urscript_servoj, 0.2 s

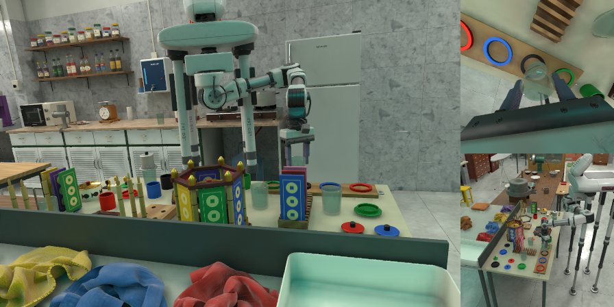R joints -107 101 98 122 84 77 146, 517 299 109, -1 -1 -100, 35 -94 1, 58. Torso joints 645. Base. Camera 1581 83 416, -97 -2 -24, 0 100 -8
servoj([-1.8689, 1.7672, 1.7185, 2.1301, 1.4694, 1.3482, 2.5553])
rq_move(120)
set_torso([0.645])
set_base([0.000, 0.000, 0.0000])

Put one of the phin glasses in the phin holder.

servoj([-1.8743, 1.7615, 1.7308, 2.1132, 1.4820, 1.3428, 2.5766])
rq_move(132)
